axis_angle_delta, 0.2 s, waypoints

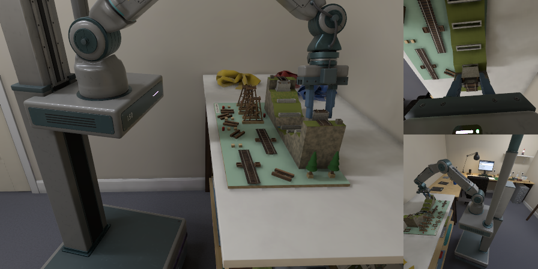R 687 -24 144, 7 -26 -96, 96 26 -1, 39. Base. Camera 548 -745 440, -21 86 -47, 97 23 0

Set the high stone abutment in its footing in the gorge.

position: 0.0 0.0 -0.6; rotation: 0.18 -0.45 0.88 0.3; gripper: 3.1
base: 0.0 0.0 0.0
